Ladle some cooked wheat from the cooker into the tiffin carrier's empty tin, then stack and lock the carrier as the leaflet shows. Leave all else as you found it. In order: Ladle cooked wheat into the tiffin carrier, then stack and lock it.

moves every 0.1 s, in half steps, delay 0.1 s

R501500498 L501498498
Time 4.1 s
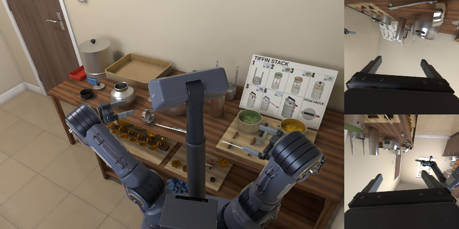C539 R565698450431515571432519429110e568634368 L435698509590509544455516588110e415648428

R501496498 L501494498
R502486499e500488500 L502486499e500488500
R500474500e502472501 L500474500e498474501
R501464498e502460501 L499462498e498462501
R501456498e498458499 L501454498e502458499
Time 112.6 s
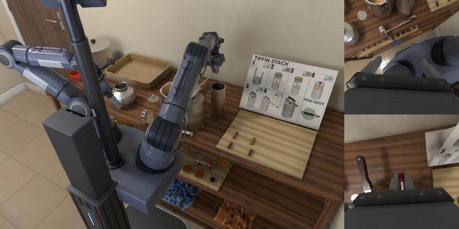C539 R545705588517595525582500443014e514631499 L426675492533593518548500412110e331619501

R488498483
R489498484
R488498483
R486498473
R479498465
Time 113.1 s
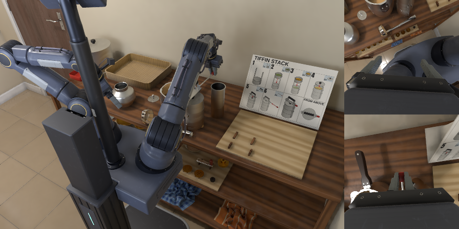C539 R541705584517595525582500443014e513626496 L426675493533593518548500412110e331619501

R472498456
R468498449
R465500446
R465500448
R468498449
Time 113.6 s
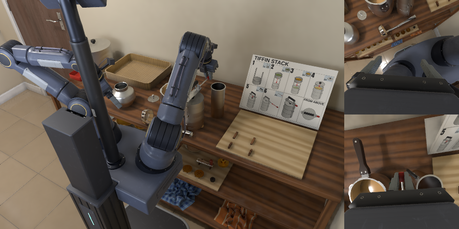C539 R535705573517595525582500443014e510615488 L426675492533593518548500412110e331619501

R471498452
R476498463
R484500474
R488500481
R490498482
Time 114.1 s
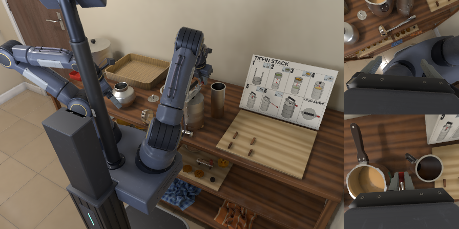C539 R526705562517595525582500443014e507608481 L426675492533593518548500412110e331619501

R491498484
R491498484
R490498482
R489498484
R492498486
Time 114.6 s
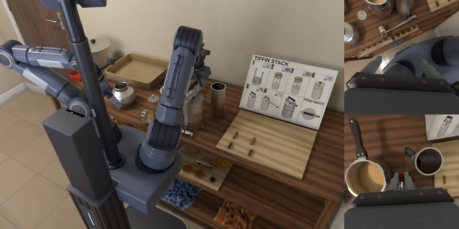C539 R524705558517595525582500443014e506606478 L426675493533593518548500412110e331619501

R495498489500500500522
hold
R499500496
hold
R499498498
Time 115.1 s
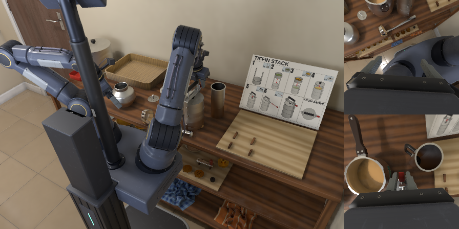C539 R522705556517595525582500443030e505605477 L426675492533593518548500412110e331619501

hold
hold
hold
R501490498
R502478499
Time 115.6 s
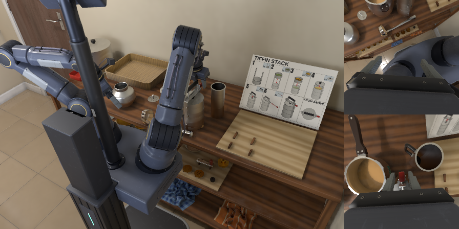C539 R522705556517595525582500443036e505605477 L426675492533593518548500412110e331619501

R503458503
R506440507
R513426515
R518418524
R520424525
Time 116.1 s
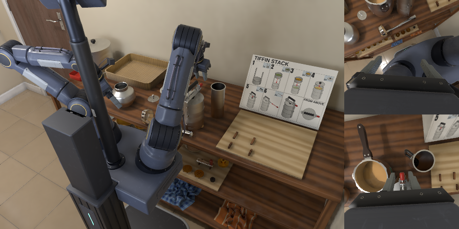C539 R524693558517595525582500443036e506603473 L426675492533593518548500412110e331619501

R516440520
R510458514
R507474508
R503488503
hold
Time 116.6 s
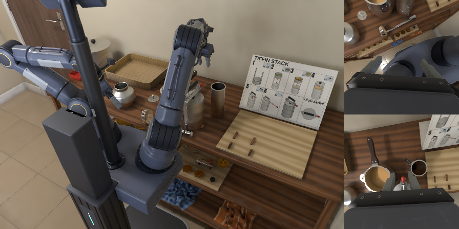C539 R528678564517595525582500443036e506603474 L426675493533593518548500412110e331619501

hold
hold
hold
hold
hold
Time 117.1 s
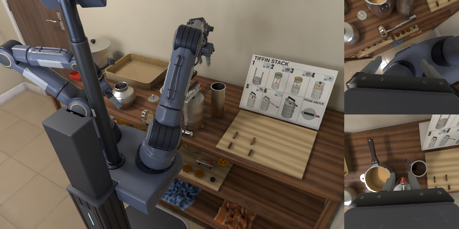C539 R528678564517595525582500443036e506603474 L426675493533593518548500412110e331619501

hold
hold
hold
hold
hold
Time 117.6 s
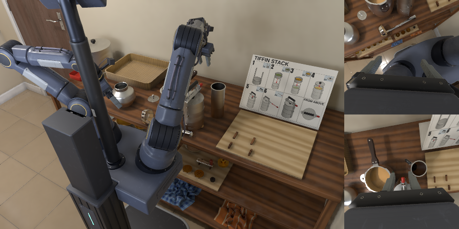C539 R528678564517595525582500443036e506603474 L426675493533593518548500412110e331619501

hold
hold
hold
hold
hold
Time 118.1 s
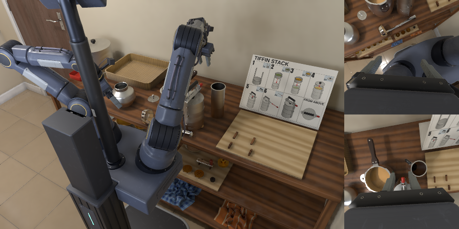C539 R528678564517595525582500443036e506603474 L426675493533593518548500412110e331619501

done
